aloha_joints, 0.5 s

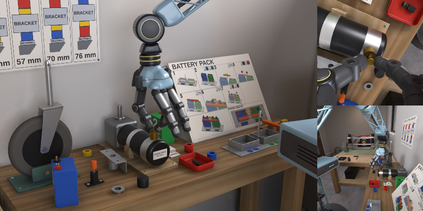R joints 1 48 57 107 -47 57 -135, 534 396 903, -5 -4 -100, -83 -55 6, 8, tips 0 -16 176, 30 95 176, 0 15 178, -30 99 175. Torso joints 467. Camera -508 786 1286, 89 -35 -28, -36 -93 1
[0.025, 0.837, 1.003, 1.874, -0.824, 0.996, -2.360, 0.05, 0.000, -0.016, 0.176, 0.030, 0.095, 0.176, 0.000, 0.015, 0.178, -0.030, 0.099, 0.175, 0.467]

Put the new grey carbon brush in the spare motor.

[0.034, 0.803, 1.030, 1.881, -0.799, 1.006, -2.360, 0.10, 0.000, -0.020, 0.176, 0.030, 0.095, 0.177, 0.000, 0.020, 0.178, -0.030, 0.099, 0.175, 0.467]
